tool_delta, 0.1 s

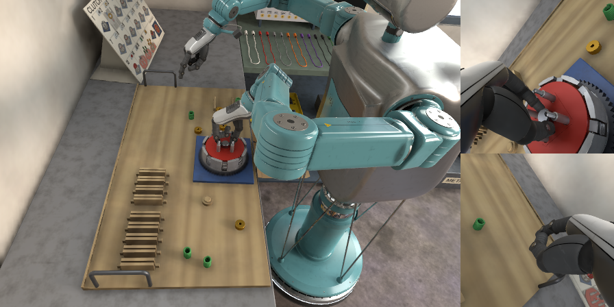R -67 583 944, 0 100 -1, -89 0 -46, 0, tips 33 78 95, 29 110 122, 5 40 64. L 35 614 637, 1 99 -12, 100 -1 4, 9, tips 15 -29 125, 15 -63 126, 7 -44 66. Base. Camera 1552, 6 72 69, 100 -8 0

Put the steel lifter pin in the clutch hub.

R500500500t500501500i500499500m500500500 L500500500500500500501t500501500i500500500m500500500 B500500500
